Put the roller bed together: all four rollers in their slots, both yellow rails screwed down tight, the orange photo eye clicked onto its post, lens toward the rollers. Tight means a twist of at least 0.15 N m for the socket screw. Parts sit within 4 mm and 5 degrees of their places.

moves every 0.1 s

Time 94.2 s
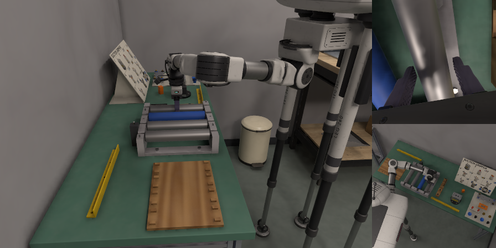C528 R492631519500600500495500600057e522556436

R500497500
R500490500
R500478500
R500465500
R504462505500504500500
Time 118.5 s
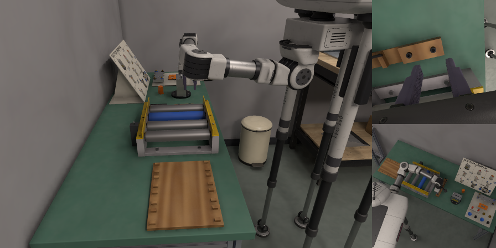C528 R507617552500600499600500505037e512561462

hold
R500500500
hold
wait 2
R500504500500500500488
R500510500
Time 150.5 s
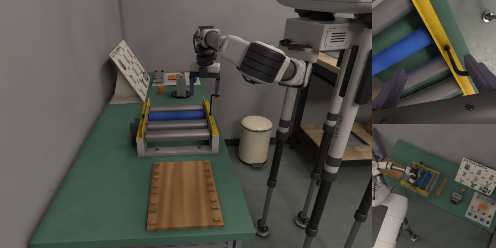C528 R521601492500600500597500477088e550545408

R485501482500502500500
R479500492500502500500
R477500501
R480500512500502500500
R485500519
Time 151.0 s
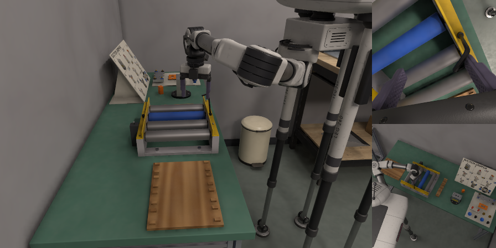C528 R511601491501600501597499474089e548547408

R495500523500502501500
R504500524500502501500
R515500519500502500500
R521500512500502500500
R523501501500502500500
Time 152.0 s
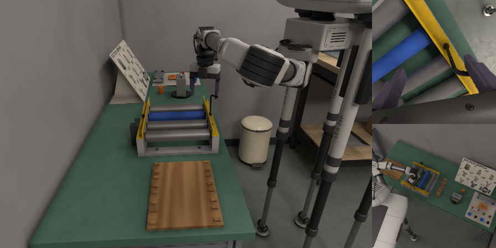C528 R520602492500600500595500468088e550547407

R480500489500502500500
R481501496500502500500
R501507501502501499500
R524512501503500499500
R535514500504500499500
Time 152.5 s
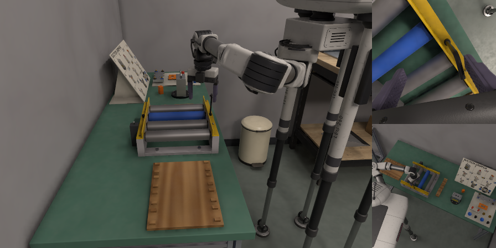C528 R521605490501600503594500466088e551550405

R530511500504500499500
R517507501
R507503501
hold
hold
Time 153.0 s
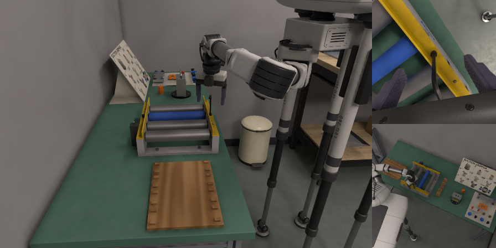C528 R527607490502600506594500466088e555553402

hold
hold
hold
R499500499501495500460
R499500499502490499460
R499500499501491499460
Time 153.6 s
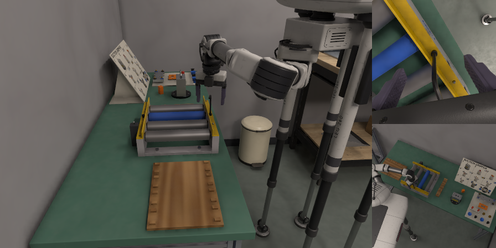C528 R527607490502600508596500472088e556553401

hold
R500500500500499500460
R500500500500500500460
R500500500500500500460
R500500500500500500460
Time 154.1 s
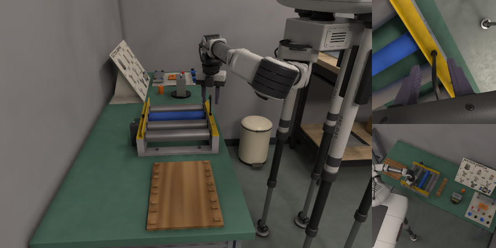C528 R527607490503600508597499476033e556553401

R500500500500500500467
hold
hold
hold
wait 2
R500500501498500501500
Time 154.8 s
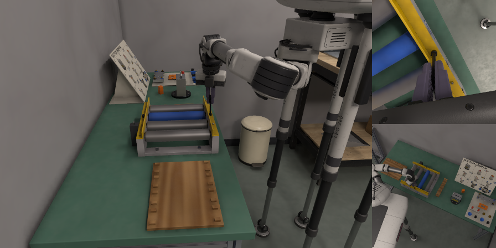C528 R527607490503600508597499476006e556553401

R500500502496500502500
R501501503495500502500
R500501503495503502500
R500501502497519501500
R500501501499537500500
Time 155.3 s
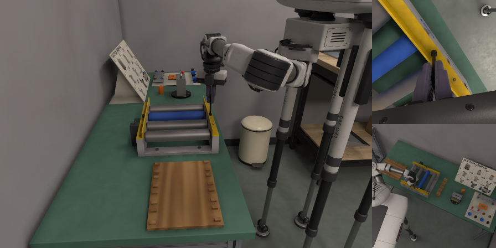C528 R527607491500600500592499461006e552549405

R500501500501548500500
R500501500501551500500
R500501500500551500500
R500501500500551500500
R500501500500551500500
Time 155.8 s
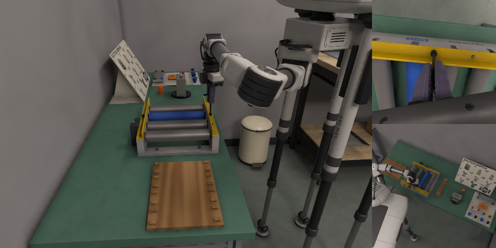C528 R527607491500600500529500404006e549559404

R500501500500550500500
R500501500500547500500e500501500
R500501500500542500500
R500501499500537500500
R500501499499530500500
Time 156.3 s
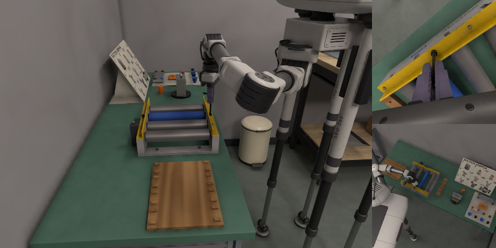C528 R527607491500600501459501409006e548563404

R500501499499519500500
hold
hold
hold
R500501499499491500500
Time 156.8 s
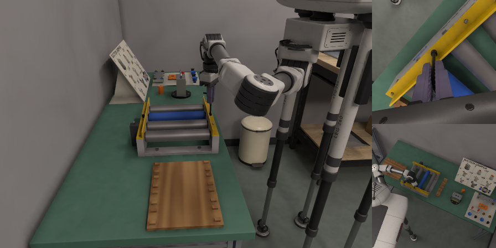C528 R527607491501600501450501413006e548565404

R500499499499482500500
R500493499499483500500
R499484499500489500500
R494474499500491500500e501480503
R486471500500488500500e505465504
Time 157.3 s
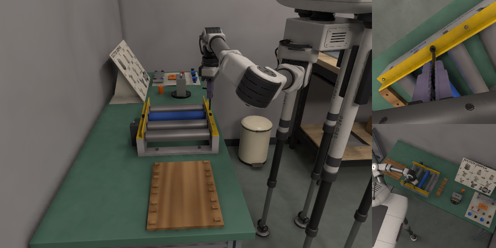C528 R526600491500600501472501404006e548559405

R469479499499477500500e505458506
R454491498500466500500e500468510
R445498497500459500500e491482513
R443499497500458501500e485495513
R443499497500458501500e482496516
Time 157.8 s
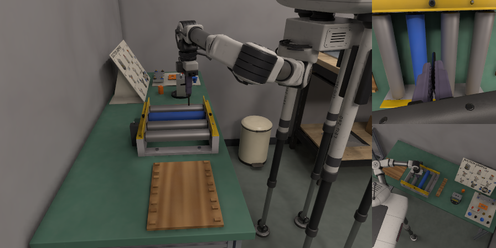C528 R502596489501600500532500405006e546546410

R443500497500458501500e482495518
R443500497500457501500
R443499497500457501500
R443499497500457501500
R444500497500458501500
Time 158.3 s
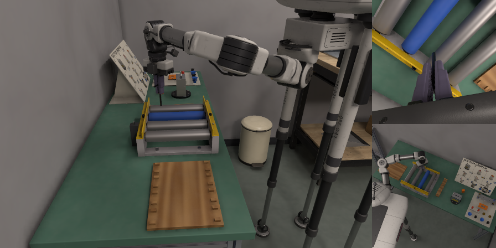C528 R474596487501600500588499452006e536543421

R447502497500461501500
R453504498500465501500
R470507499500477500500
R487510500500490500500
R497509500
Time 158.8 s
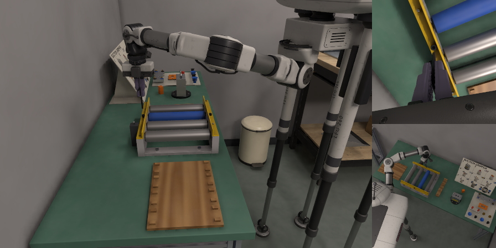C528 R458599486501600500600499491006e529544431

R499507500
R500503500500500500500
hold
R500500500
hold
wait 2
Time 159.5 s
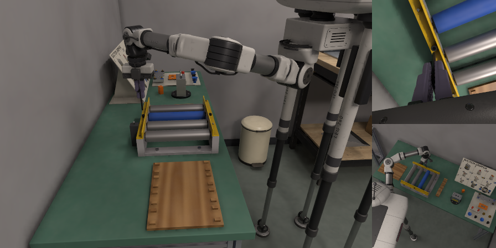C528 R458600486501600500600499491006e528545430

R501507501
R501514502501501500500
R501516502
R500512501
R500508500
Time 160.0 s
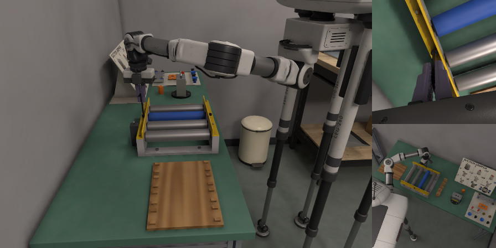C528 R458605487501600501599499490006e528548430

R500506500
R500504500
R500502500
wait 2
R500501500500500500540
R500501500500500500540
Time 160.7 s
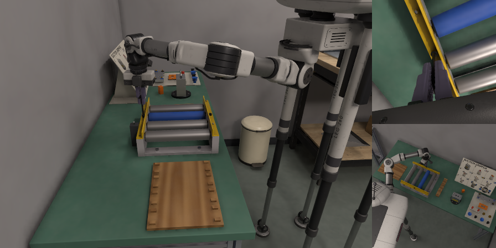C528 R458606487501600501599500490006e528548429

R500501500500500500540
R500501500500500500540
R500500500500500500540
R500500500500500500540
R500500500500500500540
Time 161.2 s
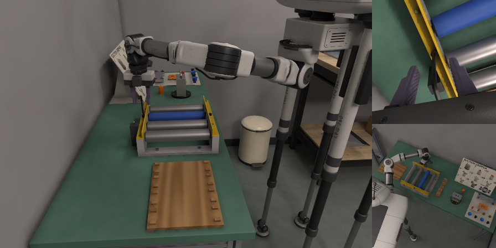C528 R458607487501600501599500490054e528548429

R500500500500500500540
R500500500500500500527
hold
hold
hold
R494493501
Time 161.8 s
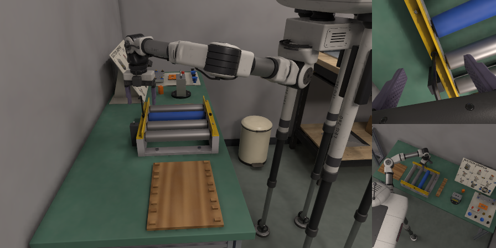C528 R458607487501600501599499490088e528548429

R482482503499500500500
R476478499499499500500
R479487489499496500500
R482497482500494500500
R479501486500494501500
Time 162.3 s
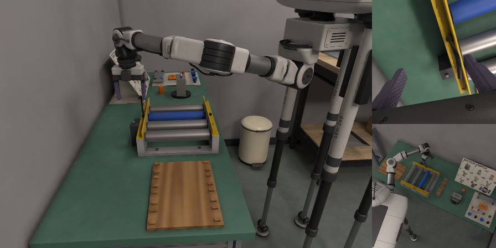C528 R448601483501600500600499496088e525547435

R477500497500495501500
R478500507500495500500
R484500514500494500500
R493501519499494500500
R504500520499494501500
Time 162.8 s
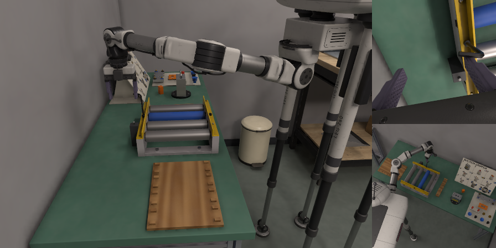C528 R441601488501600500600499505088e519549445

R513500518500494501500
R520500509500494500500
R523501500500494500500
R522500490500494500500
R518500482501494500500
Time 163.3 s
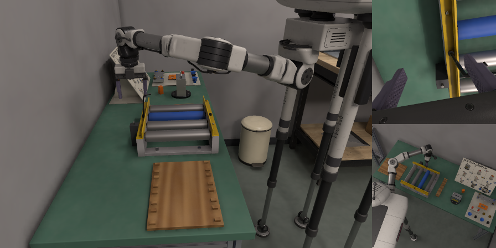C528 R450601489500600499599500515088e523546439

R509500476501495499500
R498500474500495499500
R488500478500494500500
R481500484500494500500
R478501494500494500500
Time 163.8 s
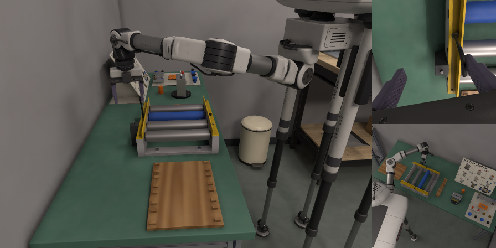C528 R447601479501600501597499525088e526547434

R478501504499495500500
R483500513499495500500
R491500520500495500500
R502500521500494501500
R512501519500494501500
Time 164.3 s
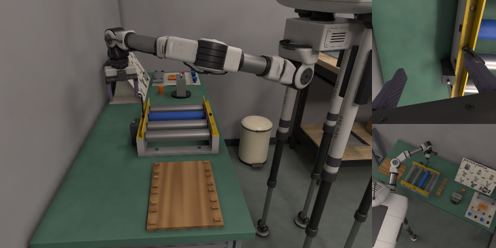C528 R442601486501600500594500534088e521548443

R520500511500494500500
R524500502500494500500
R523500492500494500500
R519500483500494500500
R511500477501494500500
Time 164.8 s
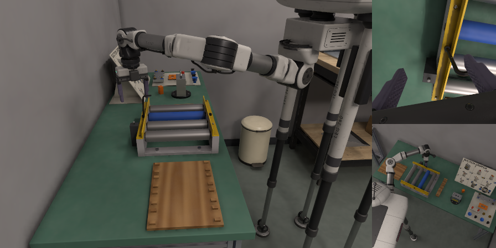C528 R452601484500600500590500544088e526545434

R501501474501495499500
R491501477500495499500
R483500483500494499500
R479500493500494500500
R478500502500494500500
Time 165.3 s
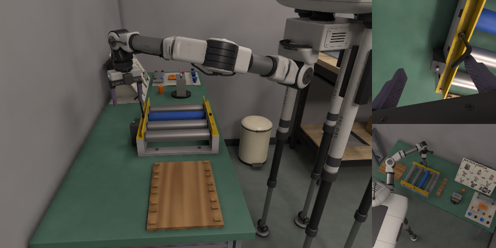C528 R446601476501600501585499553088e526546433

R483500512499495501500
R490500519499494501500
R501500521500494501500
R510500519500494500500
R519500513500495500500
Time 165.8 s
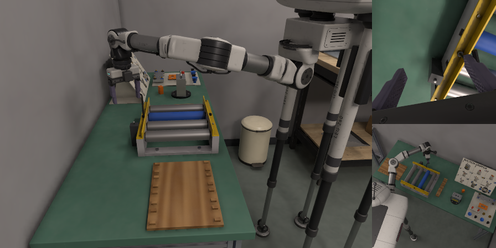C528 R445602484501600500580500561088e523547439

R524500505500494500500
R525501495501494500500
R521501485500494500500
R513500478500494500500
R504500475500494499500
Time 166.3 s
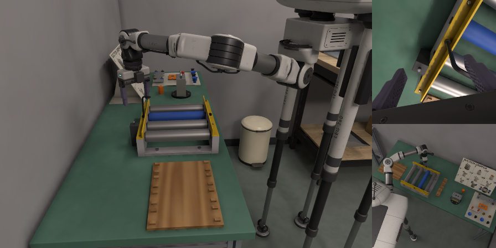C528 R455602479500600500573500568088e529543430

R494500477501495499500
R485501482500495499500
R479500491500495500500
R478500500500494500500
R482500510500494500500
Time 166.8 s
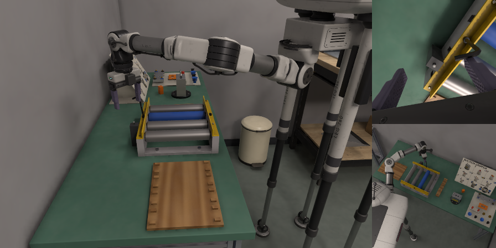C528 R447602473501600501566499575088e527545432

R489501519500494500500
R499501522499494501500
R509501521500494501500
R518500515500494501500
R524500507500495500500
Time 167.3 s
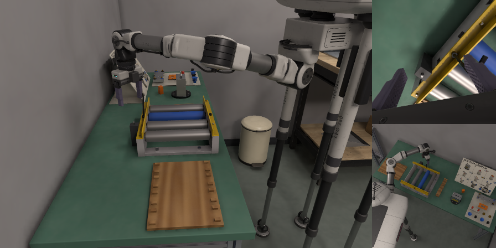C528 R449602482500600500558500582088e525545435

R525500498500495500500e515488483
R523500487500494500500e516493479
R516500479500494499500e514504477
R506500475501494499500e509510481
R501504488501496500500e504509489
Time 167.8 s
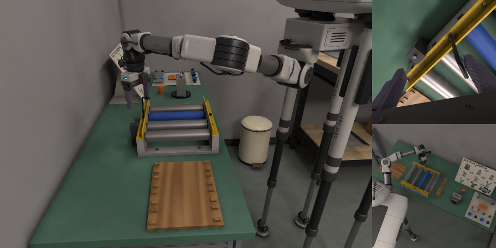C528 R457602474500600500550500587088e532544426

R502510513502498502500
R505513532502500504500
R505513533502500504500
R504509523
R502505512501500501500
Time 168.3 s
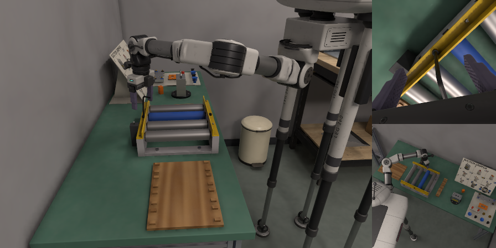C528 R459607486496600503549500587088e531546426

hold
hold
hold
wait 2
R500500500499496501460
R500500501498494502460
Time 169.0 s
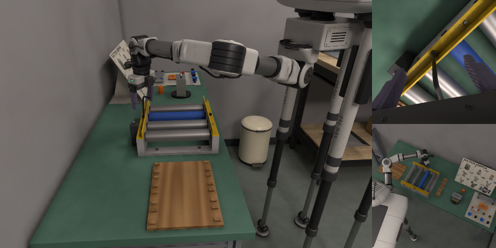C528 R459608487495600503547500588088e530546427

R500500501498495502460
hold
R501500500500499500460
R501500500500500500460
R500500500500500500460
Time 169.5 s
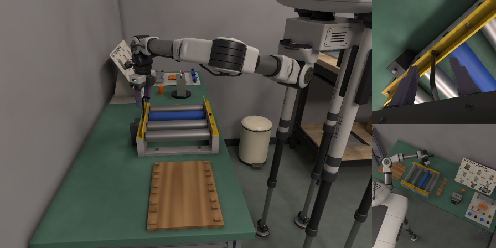C528 R459608487493600501543502590048e531545427

R500500500500500500460
R500500500500500500465
hold
hold
hold
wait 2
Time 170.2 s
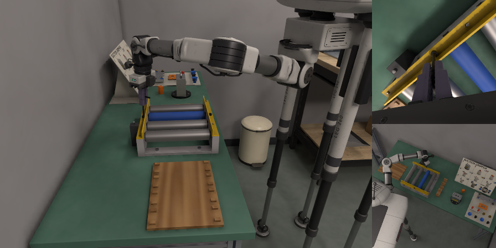C528 R459608487493600501543503590006e531545427

R499500500500500498500
R498501500500500496500
R497501500499500495500
R497501500499503495500
R498501500499518497500
